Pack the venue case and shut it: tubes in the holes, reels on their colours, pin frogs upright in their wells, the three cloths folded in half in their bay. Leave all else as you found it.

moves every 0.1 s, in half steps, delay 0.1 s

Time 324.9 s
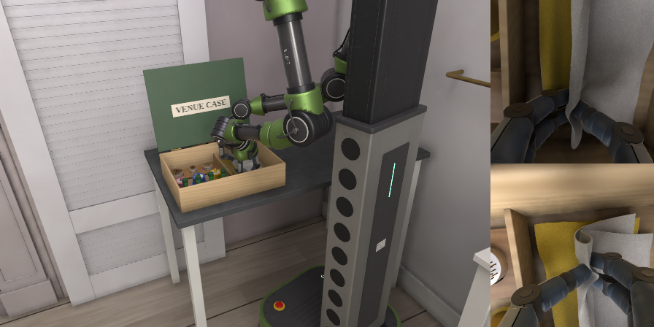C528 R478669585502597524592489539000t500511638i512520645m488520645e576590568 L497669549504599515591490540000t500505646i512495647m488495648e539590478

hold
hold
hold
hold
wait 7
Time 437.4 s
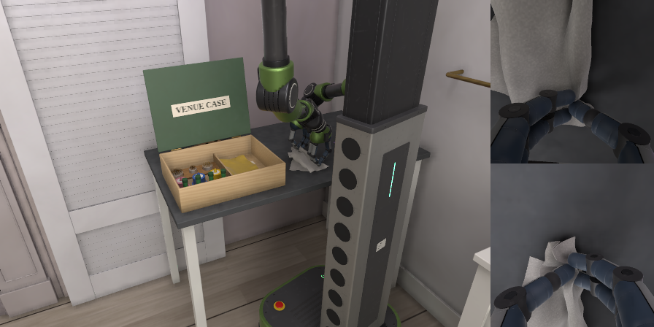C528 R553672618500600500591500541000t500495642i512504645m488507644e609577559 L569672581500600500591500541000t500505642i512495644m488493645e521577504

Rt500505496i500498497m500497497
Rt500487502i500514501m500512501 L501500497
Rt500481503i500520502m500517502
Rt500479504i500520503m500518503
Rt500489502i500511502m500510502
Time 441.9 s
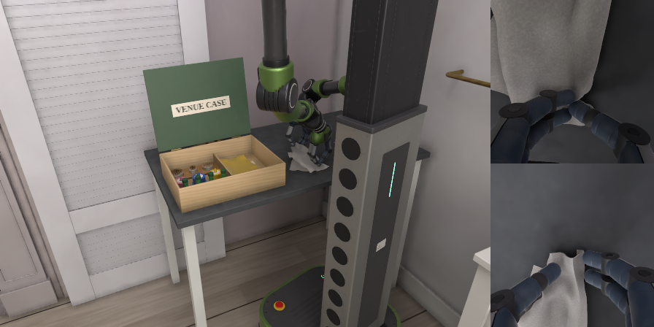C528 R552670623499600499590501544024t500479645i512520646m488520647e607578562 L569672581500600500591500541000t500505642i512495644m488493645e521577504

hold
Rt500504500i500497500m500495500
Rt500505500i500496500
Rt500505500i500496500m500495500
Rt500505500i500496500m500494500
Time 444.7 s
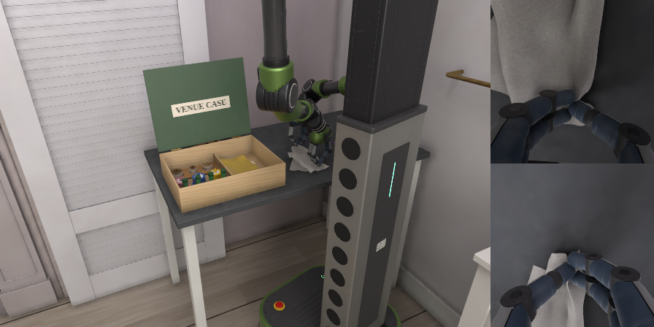C528 R552669623499600499590501544000t500495646i512504646m488504647e607578562 L569672581500600500591500541000t500505642i512495644m488493645e521577504

R493468492502504499500 L494462494
R492456491 L494448494
R490448492500504500500 L491440493501502502500
R490448492500504500500 L491442493
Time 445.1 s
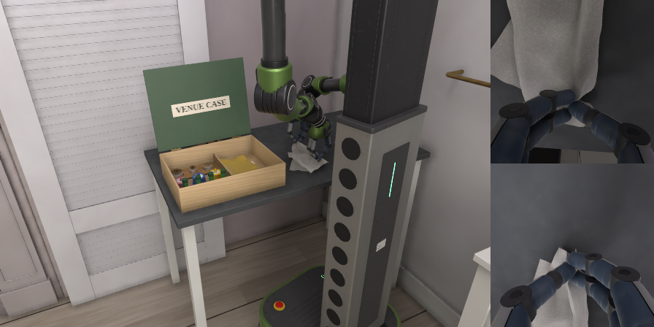C528 R551664622500600500591500542000t500495646i512504646m488504647e608578560 L568665580500600500591500541000t500505642i512495644m488493645e519578501

R490454492498504501500 L494448494
R494466494 L497460495
R495476496500502500500 L498472497
hold
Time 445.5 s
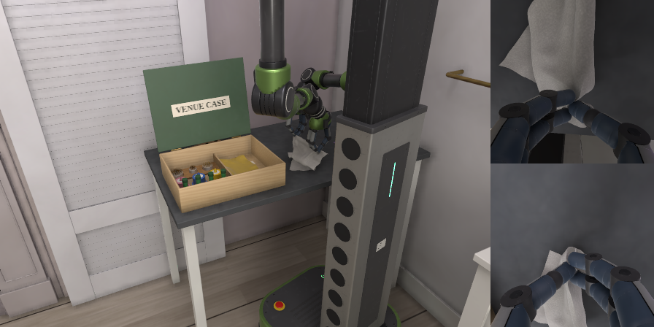C528 R549656621499600500592501540000t500495646i512504646m488504647e610577558 L567657580500600500592500540000t500505642i512495644m488493645e517578497

L499494498
hold
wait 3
R499492498 L498494497
R495484496 L495484496
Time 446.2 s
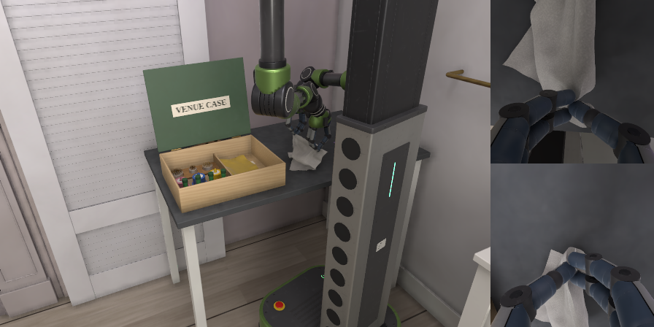C528 R549656621500600500592500540000t500495646i512504646m488504647e610577557 L567656580499600500592500540000t500505642i512495644m488493645e517578496

R490468495 L491468493
R485452490 L488452491
R481436488 L482438490
R478428487 L478428487
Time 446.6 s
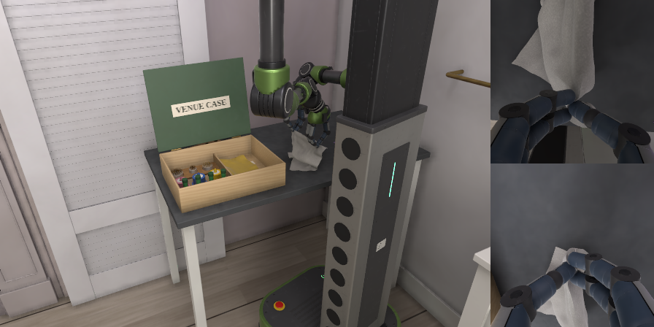C528 R547650620500600500592500540000t500495646i512504646m488504647e611577557 L565650579500600500592500540000t500505642i512495644m488493645e516578494

R476422487 L476424487
R476422487 L477422486
R476420487 L477422488498498501500
R476422487 L477422488
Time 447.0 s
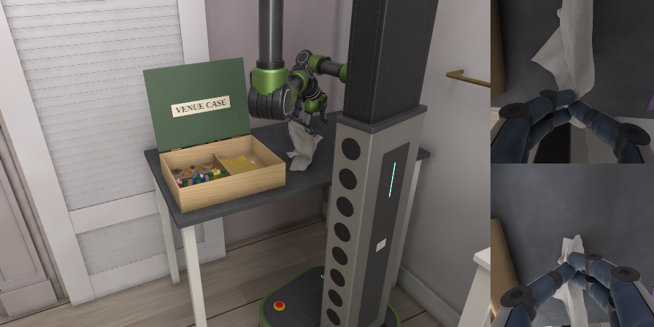C528 R543637618500600500592500540000t500495646i512504646m488504647e612577557 L561637577500600501592500540000t500505642i512495644m488493645e515577490

R477420488500498500500 L477420488
R478420487 L477420486500500500500
R478420487 L477422486
R477420486 L478422487
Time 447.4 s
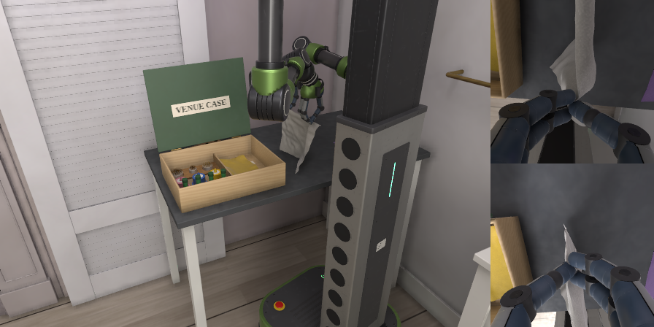C528 R539623616500600501591500541000t500495646i512504646m488504647e611577558 L557623575500600500591500541000t500505642i512495644m488493645e514577487

R476420487 L478422487
R476422487 L478422487
R478426487 L478426487
R479430489 L480430491
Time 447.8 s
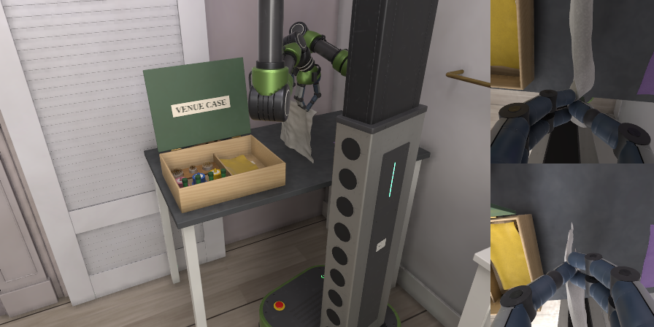C528 R535610614500600500591500541000t500495646i512504646m488504647e609578561 L553610573500600500591500541000t500505642i512495644m488493645e514577486

R483440491 L483440491
R488452491 L489452493
R491466493 L491468493
R497478495 L495478496
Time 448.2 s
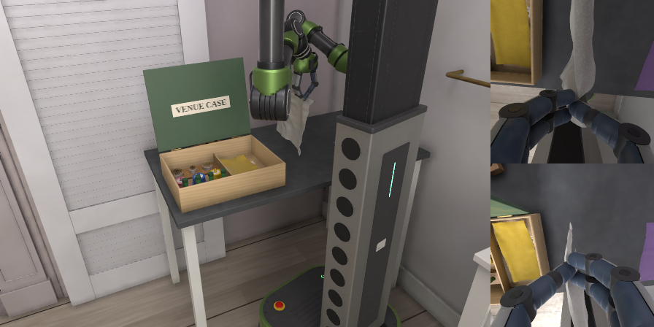C528 R532600613500600500591500541000t500495646i512504646m488504647e606578565 L550600572500600500591500541000t500505642i512495644m488493645e515577487

R498488497
L501494497
hold
hold
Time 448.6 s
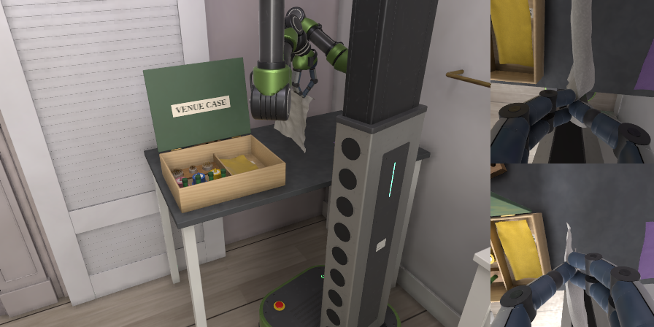C528 R531598613500600500591500541000t500495646i512504646m488504647e605578566 L549598572500600500591500541000t500505642i512495644m488493645e515577488

hold
hold
L502500496
R503498498
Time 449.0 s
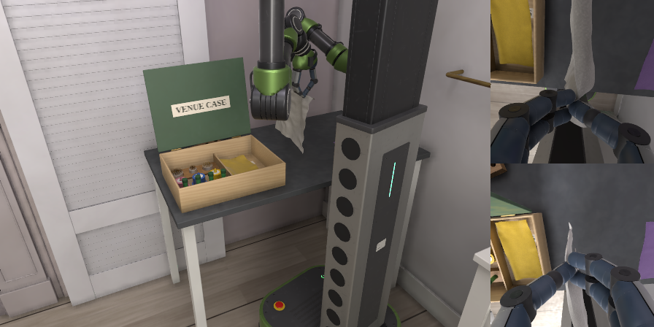C528 R531598613500600500591500541000t500495646i512504646m488504647e604578566 L549598572500600500591500541000t500505642i512495644m488493645e515577488

hold
hold
hold
hold
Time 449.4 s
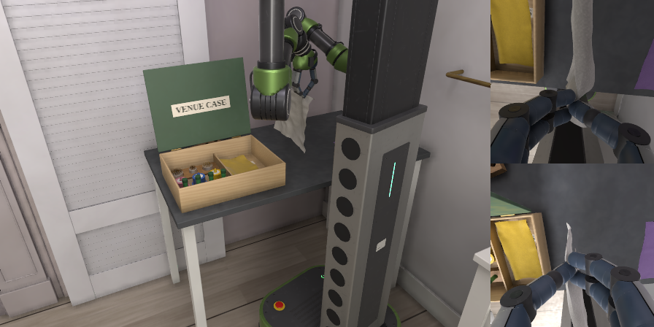C528 R531598613500600500591500541000t500495646i512504646m488504647e605578565 L549598572500600500591500541000t500505642i512495644m488493645e515577488

hold
hold
hold
hold
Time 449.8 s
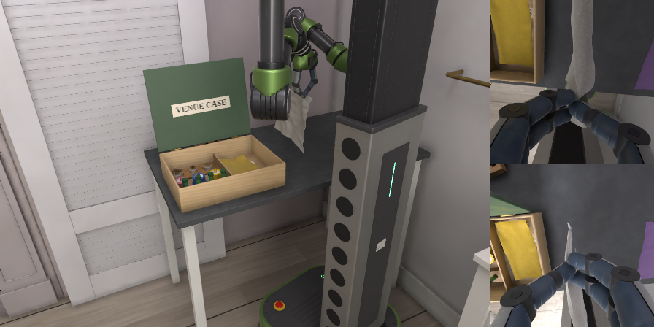C528 R531598613500600500591500541000t500495646i512504646m488504647e605578565 L549598572500600500591500541000t500505642i512495644m488493645e515577488

hold
hold
hold
hold
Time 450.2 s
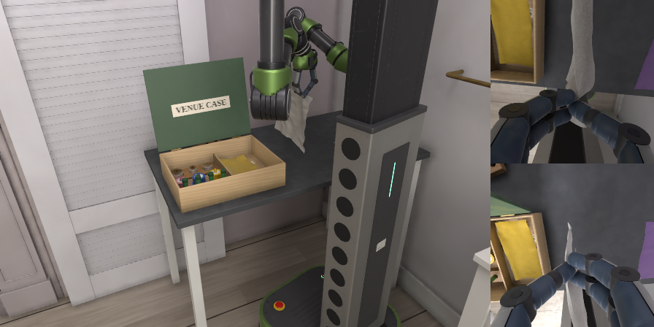C528 R531598613500600500591500541000t500495646i512504646m488504647e605578566 L549598572500600500591500541000t500505642i512495644m488493645e515577488

hold
hold
hold
hold
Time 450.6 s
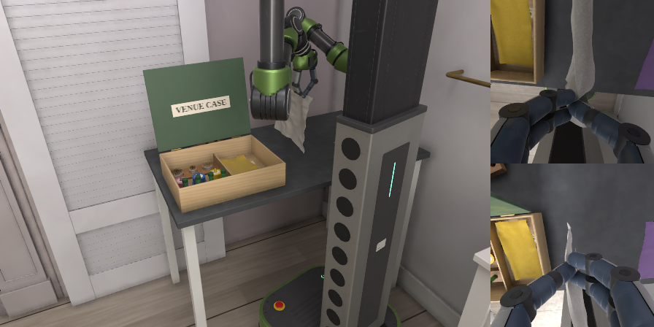C528 R531598613500600500591500541000t500495646i512504646m488504647e605578566 L549598572500600500591500541000t500505642i512495644m488493645e515577488

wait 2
R497498495 L497498495
R490494492501500502500 L490494492500498500500
R477490486 L477490486
R464486479504500502500 L467486480
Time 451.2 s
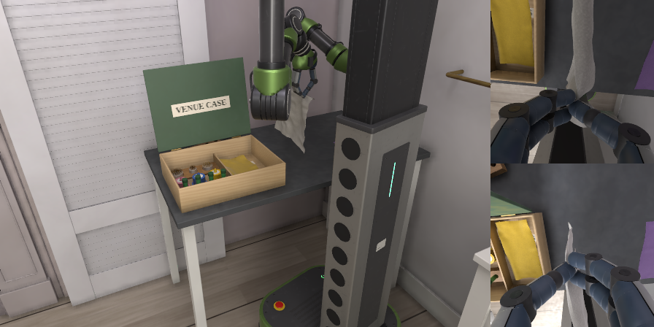C528 R531598612500600500591500541000t500495646i512504646m488504647e604578566 L549598571500600500591500541000t500505642i512495644m488493645e515577487

R453486472504500502500 L454486474
R445488468507500503500 L446488469
R442490465507500503500 L440492466
R439494464508500505500 L440496466
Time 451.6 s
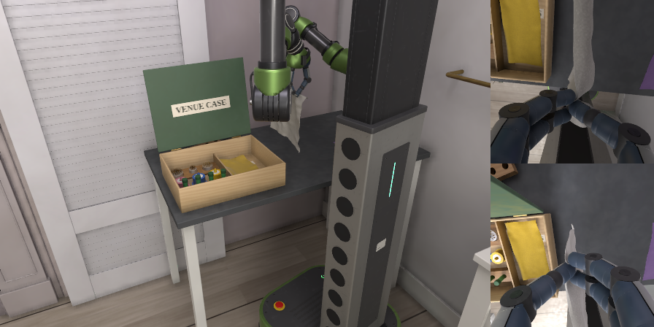C528 R523596609499600502591500541000t500495646i512504646m488504647e602577567 L542596568500600500591500542000t500505642i512495644m488493645e516576483

R442496465508500505500 L441498468
R445498468508500505500 L445500470
R451498473507500503500i500477487 L451498473
R459500475505500504500 L458498476
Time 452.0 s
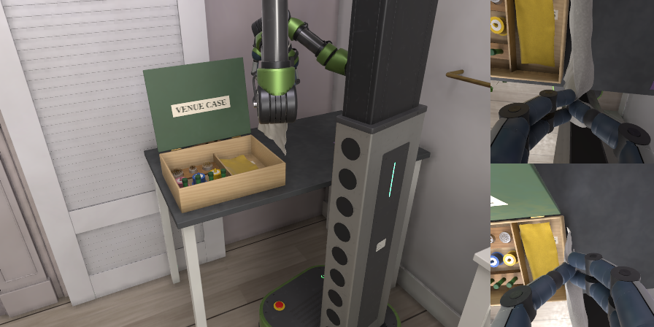C528 R513595603497600507591500541000t500495646i512504646m488504647e598577568 L531595563500600500591500542000t500505642i512495644m488493645e519575477

R467500480505500504500 L467500480
R474500483 L475500485
R482498490504500502500 L482500490
R490498492 L489498493
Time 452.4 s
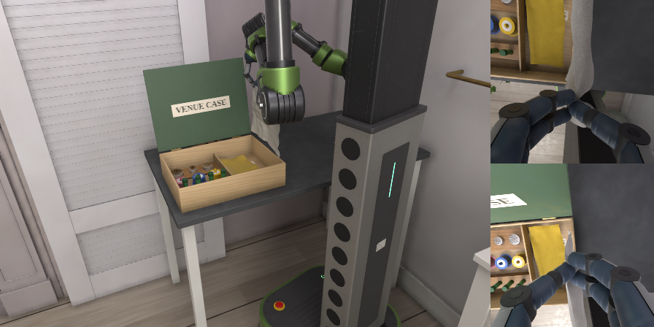C528 R506595600495599510591500541000t500495646i512504646m488504647e596577569 L524595559500600500591500542000t500505642i512495644m488493645e522575474

R497498495
hold
hold
hold
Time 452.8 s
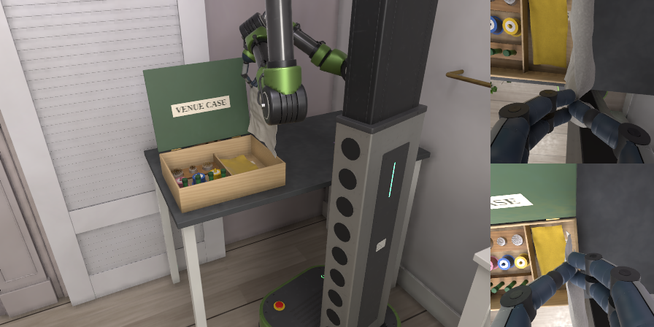C528 R504595599495599511591500541000t500495646i512504646m488504647e595577569 L523595559500600500591500542000t500505642i512495644m488493645e523574474

hold
hold
hold
hold
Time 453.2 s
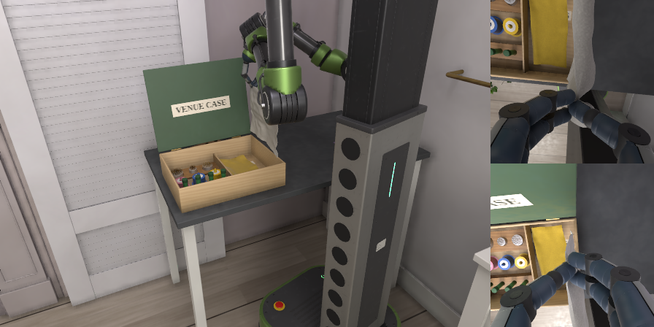C528 R504595599495599511591500541000t500495646i512504646m488504647e595577569 L523595559500600500591500542000t500505642i512495644m488493645e523574474

hold
hold
hold
hold
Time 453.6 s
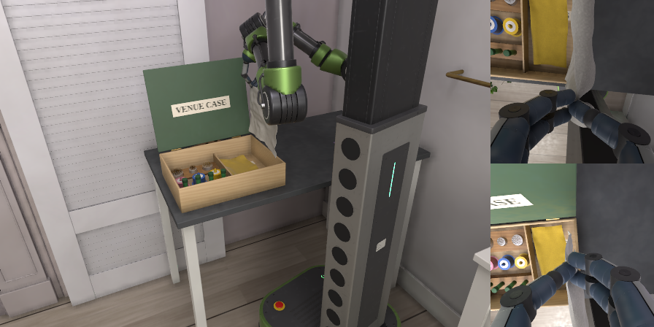C528 R504595599495599511591500541000t500495646i512504646m488504647e595577569 L523595559500600500591500542000t500505642i512495644m488493645e523574474

R502506499e500508500 L502508499e500508500
R502522499e500524500 L502522499e500524500
R502542499e500540500 L501542497e500540500
R502554499e502550499 L501552497e501550497
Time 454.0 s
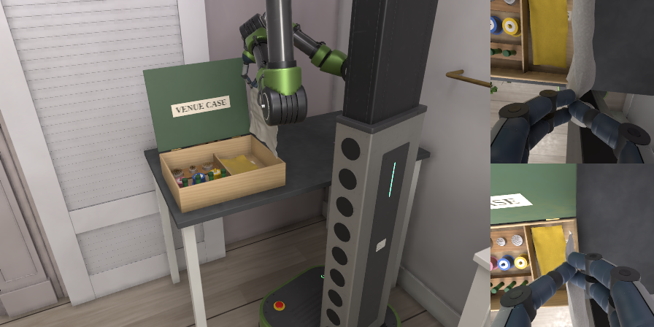C528 R504596599495599511591501541000t500495646i512504646m488504647e595578569 L523597559500600500591500542000t500505642i512495644m488493645e523576474

R502556499e502552499 L502556499e501552497
R502548499e500552500 L503548498e498552501
R503530498e498538501 L503532498e499540503
hold
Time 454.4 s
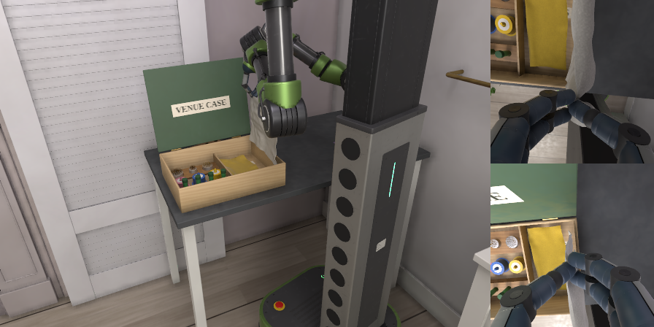C528 R504606599495599511591500541000t500495646i512504646m488504647e595587569 L523606559500600500591500542000t500505642i512495644m488493645e523584474

hold
hold
hold
hold
hold
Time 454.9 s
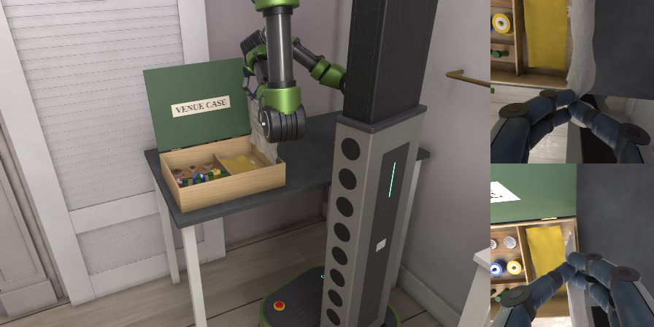C528 R505607599495599511591501541000t500495646i512504646m488504647e595589569 L523608558500600500591500542000t500505642i512495644m488493645e523587474

hold
hold
R502504499 L502502499
R502508499 L503508501
R504518500503500501500 L504518500
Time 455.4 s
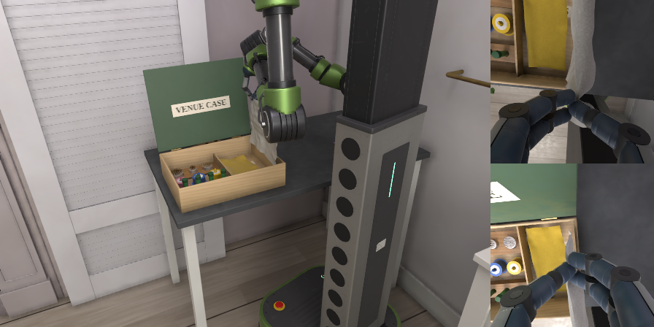C528 R504608599495599511591501541000t500495646i512504646m488504647e595589569 L523608559500600500591500542000t500505642i512495644m488493645e523587474

R504526500 L505526501
R504534500 L505534501
R503538501503500501500 L505538501503502501500
R503542501504500502500 L503542501
